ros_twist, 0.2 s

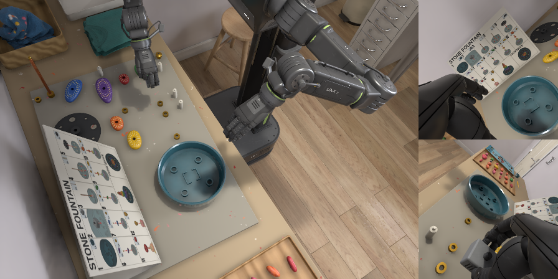R 487 60 164, 0 0 -100, 17 99 0, 30, tips 13 17 104, 20 60 105, 5 60 105, -8 35 47, -18 35 43. L 379 424 325, 0 0 -100, -100 0 0, 81, tips 13 10 103, 18 -89 104, 3 -90 105, -11 -90 102, -24 -88 86. Base. Camera 722 748 1068, -29 -38 -88, -87 49 7

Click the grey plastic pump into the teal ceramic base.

right_twist: {linear: {x: -0.001, y: 0.004, z: 0.000}, angular: {x: 0.00, y: 0.00, z: 0.00}}
right_gripper: {position: 0.015}
right_thumb: {thumb_x: 0.000, thumb_y: 0.000, thumb_z: 0.000}
right_index: {index_x: 0.000, index_y: 0.000, index_z: 0.000}
right_middle: {middle_x: 0.000, middle_y: 0.000, middle_z: 0.000}
right_ring: {ring_x: 0.000, ring_y: 0.000, ring_z: 0.000}
right_little: {little_x: 0.000, little_y: 0.000, little_z: 0.000}
left_twist: {linear: {x: 0.000, y: 0.003, z: -0.002}, angular: {x: 0.00, y: 0.00, z: 0.00}}
left_gripper: {position: 0.081}
left_thumb: {thumb_x: 0.000, thumb_y: 0.000, thumb_z: 0.000}
left_index: {index_x: 0.000, index_y: 0.000, index_z: 0.000}
left_middle: {middle_x: 0.000, middle_y: 0.000, middle_z: 0.000}
left_ring: {ring_x: 0.000, ring_y: 0.000, ring_z: 0.000}
left_little: {little_x: 0.000, little_y: 0.000, little_z: 0.000}
cmd_vel: {linear: {x: 0.080, y: 0.164}, angular: {z: 0.59}}
